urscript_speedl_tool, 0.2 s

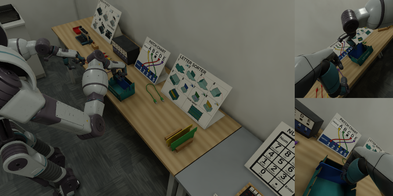R -172 943 1142, 19 98 -5, 89 -15 44, 0, tips 22 48 152, 25 66 155, 9 56 79. L -469 890 1198, 30 95 7, -92 31 -23, 16, tips 24 -32 133, 25 -84 135, 9 -54 93. Base. Camera 1052, 0 70 71, 100 0 0

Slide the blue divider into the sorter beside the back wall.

speedl(in_tool([0.003, -0.003, 0.015, 0.00, 0.00, 0.00]), a=5) # right
rq_move(255) # right
set_thumb([0.000, 0.000, 0.000]) # right
set_index([0.000, 0.000, 0.000]) # right
set_middle([0.000, 0.000, 0.000]) # right
speedl(in_tool([0.000, 0.000, 0.000, 0.00, 0.00, 0.00]), a=5) # left
rq_move(219) # left
set_thumb([0.000, 0.000, 0.000]) # left
set_index([0.000, 0.000, 0.000]) # left
set_middle([0.000, 0.000, 0.000]) # left
set_base([0.000, 0.000, 0.00])
